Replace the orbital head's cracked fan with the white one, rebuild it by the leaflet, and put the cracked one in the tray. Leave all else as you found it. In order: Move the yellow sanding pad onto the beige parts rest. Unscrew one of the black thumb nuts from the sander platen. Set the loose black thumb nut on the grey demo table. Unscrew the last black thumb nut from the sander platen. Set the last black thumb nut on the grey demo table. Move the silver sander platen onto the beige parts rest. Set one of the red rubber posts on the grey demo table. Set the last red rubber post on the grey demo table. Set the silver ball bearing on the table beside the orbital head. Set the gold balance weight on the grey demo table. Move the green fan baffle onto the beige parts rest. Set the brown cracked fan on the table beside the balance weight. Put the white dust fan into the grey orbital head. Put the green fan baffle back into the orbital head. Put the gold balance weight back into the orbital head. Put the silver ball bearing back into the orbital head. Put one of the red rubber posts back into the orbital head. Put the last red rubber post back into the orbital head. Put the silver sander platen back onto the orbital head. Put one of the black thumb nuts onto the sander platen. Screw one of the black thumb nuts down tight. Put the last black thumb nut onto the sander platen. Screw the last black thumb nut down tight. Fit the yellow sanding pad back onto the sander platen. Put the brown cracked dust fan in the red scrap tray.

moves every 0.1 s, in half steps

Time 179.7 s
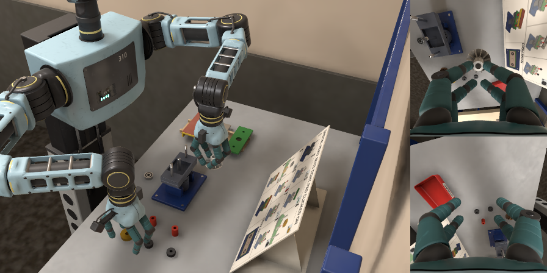C539 R457700410500600500418500558059t519462631i519538631m481537631r481463631e381644406 L505690467500600501582500443014t519514631i519484631m481490629r481511629e521634543

L486490491
hold
hold
hold
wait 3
L502502507
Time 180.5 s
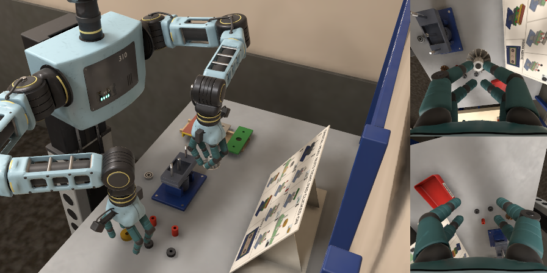C539 R457700410500600501418500558059t519462631i519538631m481537631r481463631e381644407 L504689466500600500582500442014t519514631i519484631m481490629r481511629e521633541

hold
hold
hold
hold
B497500502
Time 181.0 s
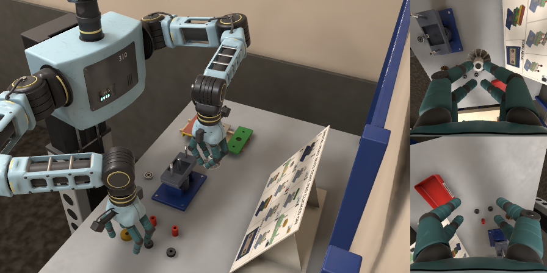C539 R458700410500600501418500558059t519462631i519538631m481537631r481463631e381644407 L504689467500600500582500442014t519514631i519484631m481490629r481511629e521633542

B487499509
B472498521
B458497532
B448496538
B445495540
